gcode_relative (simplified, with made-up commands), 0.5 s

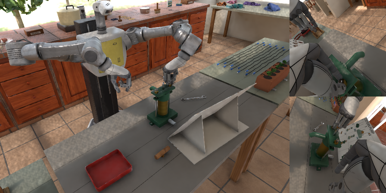R 595 -227 264, -1 0 -100, 51 86 0, 12, tips 15 31 135, 17 71 136, 7 47 80, -11 43 71. L 658 36 222, 0 0 -100, 28 96 0, 2, tips 16 -36 134, 17 -62 136, 7 -47 80, -11 -44 71. Base. Camera 1269 -652 765, -63 53 -57, 65 76 -3

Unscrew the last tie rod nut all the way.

T1 G91 G1 X0.1 Y0.0 Z0.0 A0.0 B0.0 C0.0 S11.8
T2 G91 G1 X0.8 Y0.2 Z-0.3 A0.2 B-0.5 C34.4 S0.0
T2 M100 (thumb) 0.3 -8.5 -2.8
T2 M100 (index) 0.8 8.0 -3.0
T2 M100 (middle) 0.0 0.6 -6.3
T2 M100 (ring) 0.0 0.0 -5.4
